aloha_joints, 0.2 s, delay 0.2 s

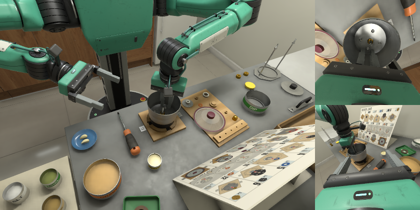R joints 127 72 -136 139 2 -13 -90, 507 -168 183, 63 73 -26, 76 -65 0, 110. L joints 102 22 -100 101 99 -82 -146, 542 25 78, 0 0 -100, -70 -71 0, 16. Torso joints 541. Base. Camera 906 -230 550, -58 35 -74, 46 89 6
[1.774, 0.381, -1.748, 1.769, 1.734, -1.437, -2.556, 0.14, 2.224, 1.256, -2.375, 2.420, 0.043, -0.221, -1.562, 1.00, 0.541, 0.000, 0.000, 0.000]

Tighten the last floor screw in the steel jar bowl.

[1.761, 0.376, -1.754, 1.764, 1.720, -1.428, -2.554, 0.14, 2.223, 1.255, -2.374, 2.420, 0.042, -0.221, -1.562, 1.00, 0.541, 0.000, 0.000, 0.000]
